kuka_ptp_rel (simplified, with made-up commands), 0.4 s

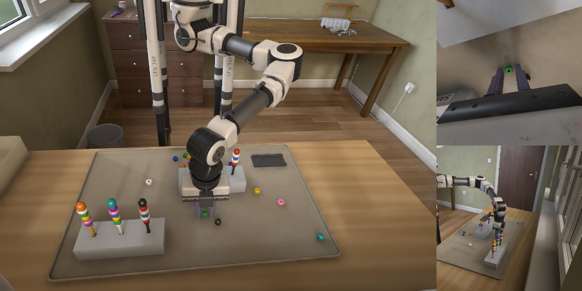R joints -48 92 102 96 -90 -78 -47, 769 6 800, 0 0 -100, 3 100 0, 25. Torso joints 613. Base. Camera 1180 -34 1366, -76 12 -63, 11 99 5

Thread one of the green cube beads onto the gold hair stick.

PTP_REL {A1 -0.05, A2 0.13, A3 -0.18, A4 0.08, A5 -0.13, A6 -0.16, A7 -0.01}
GRIP(0.4)
